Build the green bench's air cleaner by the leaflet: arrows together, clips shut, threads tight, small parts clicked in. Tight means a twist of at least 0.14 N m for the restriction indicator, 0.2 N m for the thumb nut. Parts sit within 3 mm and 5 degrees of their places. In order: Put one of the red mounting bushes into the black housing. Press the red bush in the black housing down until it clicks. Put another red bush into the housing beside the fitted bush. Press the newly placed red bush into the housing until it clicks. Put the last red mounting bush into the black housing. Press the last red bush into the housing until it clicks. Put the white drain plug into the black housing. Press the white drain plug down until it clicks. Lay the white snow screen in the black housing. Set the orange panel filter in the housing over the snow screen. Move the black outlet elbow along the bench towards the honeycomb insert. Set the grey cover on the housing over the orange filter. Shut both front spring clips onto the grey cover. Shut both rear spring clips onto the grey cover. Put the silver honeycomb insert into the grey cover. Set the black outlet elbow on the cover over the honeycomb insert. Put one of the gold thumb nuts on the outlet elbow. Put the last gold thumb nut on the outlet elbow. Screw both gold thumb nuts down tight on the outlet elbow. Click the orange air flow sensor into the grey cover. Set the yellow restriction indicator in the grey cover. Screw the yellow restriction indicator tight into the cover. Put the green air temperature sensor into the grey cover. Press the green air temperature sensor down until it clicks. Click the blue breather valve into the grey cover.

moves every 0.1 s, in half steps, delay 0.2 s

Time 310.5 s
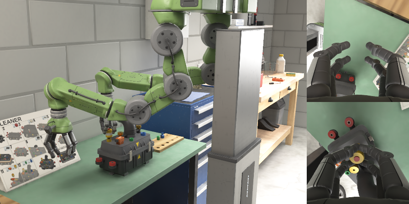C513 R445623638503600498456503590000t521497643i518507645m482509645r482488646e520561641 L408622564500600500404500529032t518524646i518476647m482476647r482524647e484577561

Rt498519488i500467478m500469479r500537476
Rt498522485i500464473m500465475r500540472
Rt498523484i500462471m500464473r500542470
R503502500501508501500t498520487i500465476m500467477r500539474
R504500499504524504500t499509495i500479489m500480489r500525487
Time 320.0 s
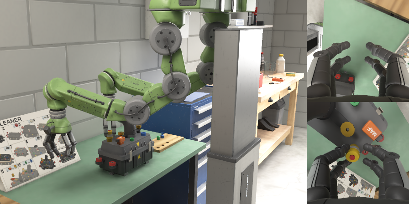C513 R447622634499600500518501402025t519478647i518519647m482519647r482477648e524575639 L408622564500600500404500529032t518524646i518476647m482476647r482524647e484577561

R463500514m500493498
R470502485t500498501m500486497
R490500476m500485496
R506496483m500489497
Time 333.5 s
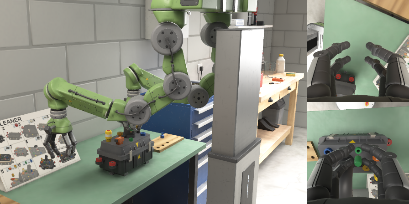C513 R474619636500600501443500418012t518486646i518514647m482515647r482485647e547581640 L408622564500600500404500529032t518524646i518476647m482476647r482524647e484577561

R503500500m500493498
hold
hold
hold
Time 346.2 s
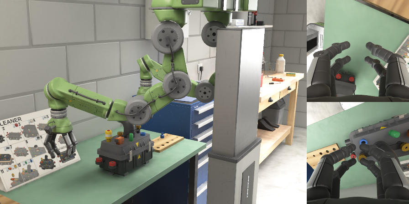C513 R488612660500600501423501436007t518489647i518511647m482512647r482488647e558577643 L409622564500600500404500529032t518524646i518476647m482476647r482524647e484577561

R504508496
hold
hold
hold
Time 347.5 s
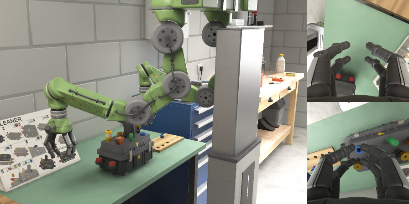C513 R487616659500600500424500435012t518486647i518513647m482514647r482486647e558581643 L409622564500600500404500529032t518524646i518476647m482476647r482524647e484577561

R507492620501508501500
R513510626503510500500
R522530626503510500500
R527542623503512500500
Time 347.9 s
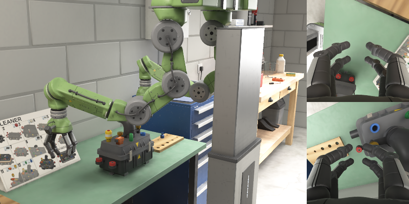C513 R487613680500600499421500439020t518482647i518518647m482518647r482482647e553576647 L408622564500600500404500529032t518524646i518476647m482476647r482524647e484577561

R532552619501512501500
R534558613501512501500
R539564609503512500500
R541568606503512500500
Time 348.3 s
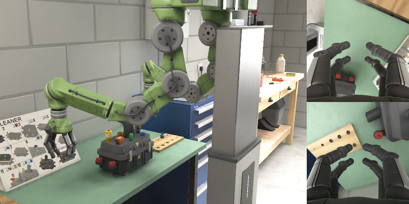C513 R492623705500600499416499445020t518482647i518518647m482518647r482482647e549579655 L409622564500600500404500529032t518524646i518476647m482476647r482524647e484577561

R548568602503512500500
R553568597503510500500
R554562587503508500500
R553552575503506500500
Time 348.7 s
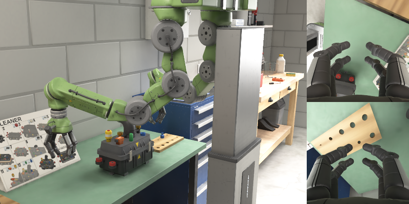C513 R501637727500600499412500452020t518482647i518518647m482518647r482482647e547582665 L409622564500600500404500529032t518524646i518476647m482476647r482524647e484577561

R545534554501504501500
R534520534
R518508515503502500500
hold
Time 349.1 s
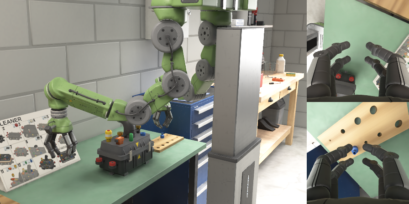C513 R511646741500600499410500456020t518482647i518518647m482518647r482482647e547581673 L409622564500600500404500529032t518524646i518476647m482476647r482524647e484577561

hold
hold
R501500499
hold
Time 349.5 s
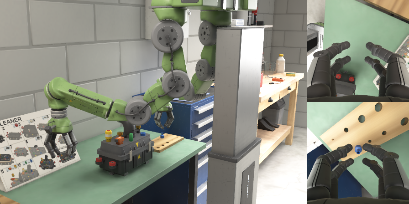C513 R512647743500600500410500456020t518482647i518518647m482518647r482482647e548581674 L409622564500600500404500529032t518524646i518476647m482476647r482524647e484577561

R503512497
R501532496
R501546496
R500550497501500501500
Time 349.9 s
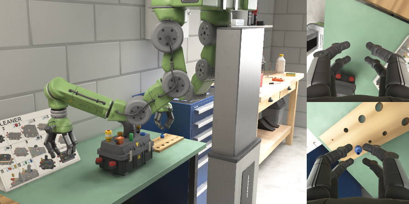C513 R512649743500600500410500456020t518482647i518518647m482518647r482482647e548582674 L409622564500600500404500529032t518524646i518476647m482476647r482524647e484577561

R501542499
R501526499
R503510500
R501504499
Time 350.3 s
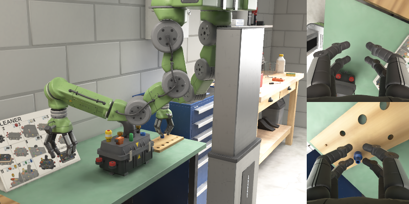C513 R512659742500600500410500456020t518482647i518518647m482518647r482482647e548583675 L409622564500600500404500529032t518524646i518476647m482476647r482524647e484577561

R501500499
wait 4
R500498497
hold
hold
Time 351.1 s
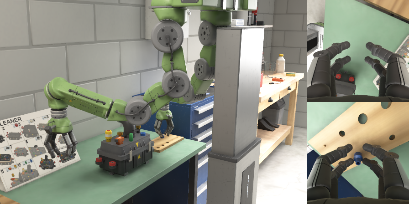C513 R512660742500600500410500456020t518482647i518518647m482518647r482482647e548583675 L409622564500600500404500529032t518524646i518476647m482476647r482524647e484577561

hold
Rt500505500i500495500m500495500r500505500
R501500499
Rt500505500i500495500m500495500r500506500
Rt500501499i500498499m500498499r500502499
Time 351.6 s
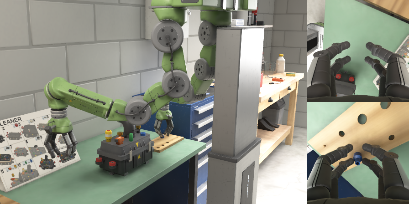C513 R512660742500600500410500456016t518484647i518516647m482516647r482484647e548583675 L409622564500600500404500529032t518524646i518476647m482476647r482524647e484577561

Rt500512495i500483492m500483492r500517492
Rt500524487i500466479m500466479r500534479
R501496499t500533477i500456464m500453462r500547462
R501490499t500530478i500460466m500452460r500548460
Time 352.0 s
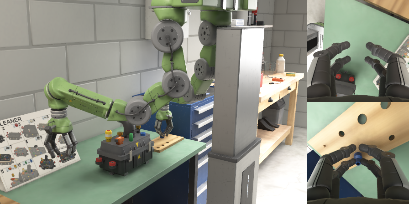C513 R512660742500600500410500456000t518493644i518506643m482511646r482489646e548583675 L409622564500600500404500529032t518524646i518476647m482476647r482524647e484577561

R501484499t500524483i500468475m500458469r500542469
R501480499t500517488i500475483m500465477r500535477
R501476499t500511493i500483490m500472485r500528485
R501474499t500504497i500492496m500481491r500519491
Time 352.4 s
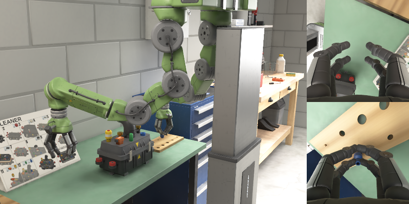C513 R512658742500600500410500456000t518494643i518503642m482510645r482490645e548583674 L409622564500600500404500529032t518524646i518476647m482476647r482524647e484577561

R501482499t500498500i500502500m500490496r500510496
Rt500493502i500509503m500497499r500503499
Ri500509503
Rt500504498i500496498m500486494r500514494
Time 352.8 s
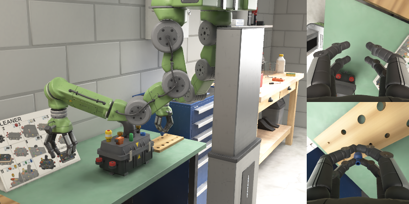C513 R512654742500600500410500456000t518491643i518505642m482511646r482489646e548583674 L409622564500600500404500529032t518524646i518476647m482476647r482524647e484577561

Rt500524486i500469479m500463476r500537476
Rt500536473i500454457m500449453r500551453
Rt500530477i500461463m500450454
Rt500524483i500468473m500455463r500545463
